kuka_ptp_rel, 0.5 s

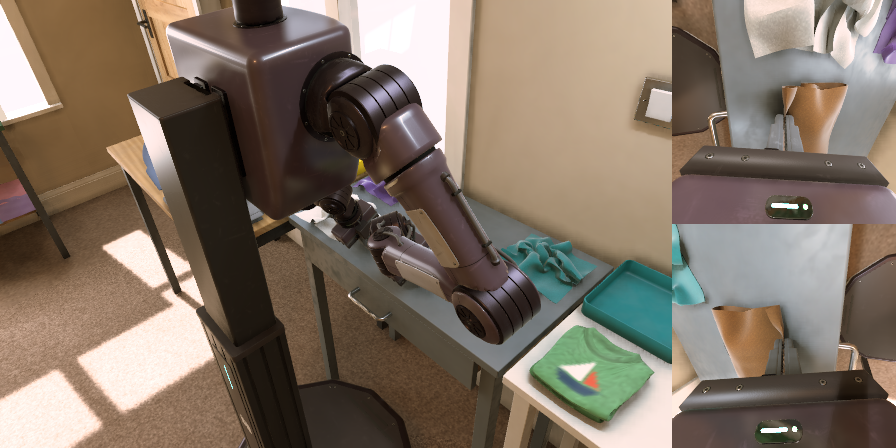R joints 8 43 -82 115 32 -68 -36, 294 -95 820, 42 0 -91, -91 0 -42, 2. L joints 13 42 -87 115 29 -69 -30, 295 83 821, 42 -1 -91, 91 0 42, 2. Torso joints 847. Base. Camera -316 -679 1613, 45 67 -59, 78 -62 -10

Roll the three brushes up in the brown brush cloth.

R: PTP_REL {A1 -5.39, A2 0.07, A3 6.50, A4 1.72, A5 -6.81, A6 -1.91, A7 1.99}
R: GRIP(3.2)
L: PTP_REL {A1 -6.15, A2 0.06, A3 7.32, A4 1.53, A5 -6.92, A6 -1.81, A7 0.89}
L: GRIP(3.2)
